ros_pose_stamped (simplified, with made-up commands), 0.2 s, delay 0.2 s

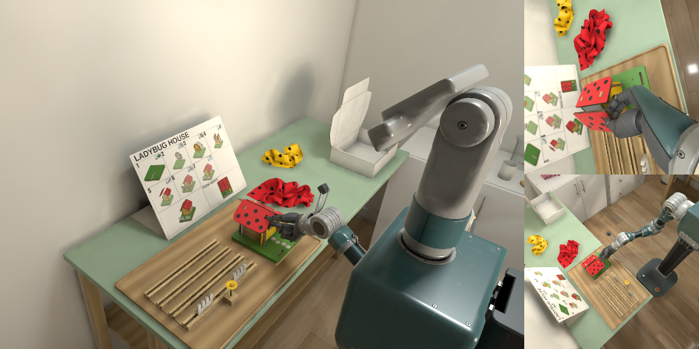R 520 -309 126, 93 31 -20, 5 -65 -76, 0, tips 16 41 123, 23 57 124, 6 56 124, -10 43 56, -22 42 51. Base. Camera -3 489 903, 49 -68 -54, -78 -62 7
pose: {position: {x: 0.5205, y: -0.3092, z: 0.1262}, orientation: {x: -0.745, y: 0.215, z: -0.520, w: 0.357}}
gripper: {position: 0.0002}
thumb: {thumb_x: 0.0158, thumb_y: 0.0412, thumb_z: 0.1227}
index: {index_x: 0.0234, index_y: 0.0573, index_z: 0.1241}
middle: {middle_x: 0.0062, middle_y: 0.0555, middle_z: 0.1236}
ring: {ring_x: -0.0101, ring_y: 0.0427, ring_z: 0.0557}
little: {little_x: -0.0221, little_y: 0.0416, little_z: 0.0508}
base: {forward: 0.0000, left: 0.0000, turn_left: 0.000}

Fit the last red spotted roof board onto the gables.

pose: {position: {x: 0.5210, y: -0.3111, z: 0.1247}, orientation: {x: -0.753, y: 0.237, z: -0.509, w: 0.343}}
gripper: {position: 0.0000}
thumb: {thumb_x: 0.0177, thumb_y: 0.0641, thumb_z: 0.1116}
index: {index_x: 0.0211, index_y: 0.0465, index_z: 0.1195}
middle: {middle_x: 0.0052, middle_y: 0.0428, middle_z: 0.1163}
ring: {ring_x: -0.0101, ring_y: 0.0426, ring_z: 0.0556}
little: {little_x: -0.0214, little_y: 0.0415, little_z: 0.0515}
